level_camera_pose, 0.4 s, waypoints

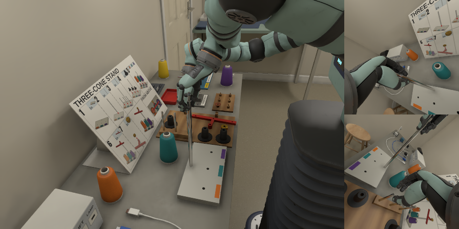R 27 442 702, -1 100 -1, -52 -1 -86, 20, tips 12 23 104, 20 55 105, 6 56 105. L 26 328 536, 0 100 0, 86 0 50, 6, tips 13 -30 104, 20 -48 105, 6 -49 105. Base. Camera 587, -4 55 83, 100 7 0
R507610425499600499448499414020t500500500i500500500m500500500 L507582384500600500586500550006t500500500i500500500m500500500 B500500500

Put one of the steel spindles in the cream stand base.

L507582384500600500597499474000t501489496i499505498m499505498
